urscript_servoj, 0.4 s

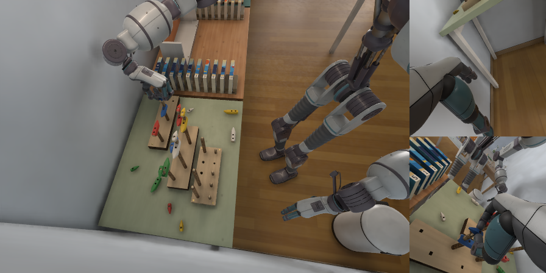R joints 81 36 -72 69 113 -98 -125, 701 -184 932, 4 25 -97, -88 47 9, 3, tips 24 39 134, 27 70 136, 9 55 83. L joints -32 13 18 121 30 -41 -13, 249 382 652, 0 0 -100, -100 0 0, 119, tips 21 14 152, 30 -130 154, 6 -130 154. Torso joints 531. Base. Camera 618 406 1627, -6 -46 -89, -96 27 -8
servoj([1.4091, 0.6350, -1.2571, 1.2063, 1.9745, -1.7051, -2.1738]) # right
rq_move(249) # right
set_thumb([0.024, 0.039, 0.134]) # right
set_index([0.027, 0.070, 0.136]) # right
set_middle([0.009, 0.055, 0.083]) # right
servoj([-0.5606, 0.2198, 0.3146, 2.1131, 0.5245, -0.7171, -0.2248]) # left
rq_move(0) # left
set_thumb([0.021, 0.014, 0.152]) # left
set_index([0.030, -0.130, 0.154]) # left
set_middle([0.006, -0.130, 0.154]) # left
set_torso([0.531])
set_base([0.000, 0.000, 0.0000])

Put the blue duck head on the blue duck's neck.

servoj([1.3986, 0.6316, -1.2580, 1.1990, 1.9643, -1.6963, -2.1787]) # right
rq_move(255) # right
set_thumb([0.024, 0.042, 0.133]) # right
set_index([0.027, 0.068, 0.134]) # right
set_thumb([0.021, 0.013, 0.152]) # left
set_base([0.000, 0.000, -0.0003])
